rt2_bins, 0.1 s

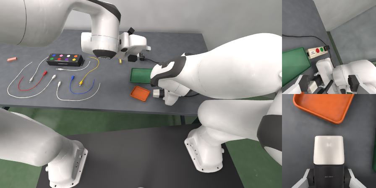R 313 -183 25, 4 25 -97, 99 -15 0, 45. L 437 -71 228, 17 -91 -37, -45 -41 80, 68. Camera -93 -7 652, 55 -5 -83, -9 -100 0

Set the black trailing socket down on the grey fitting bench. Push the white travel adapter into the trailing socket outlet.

0 128 128 128 128 128 128 39 128 128 128 128 128 128 40
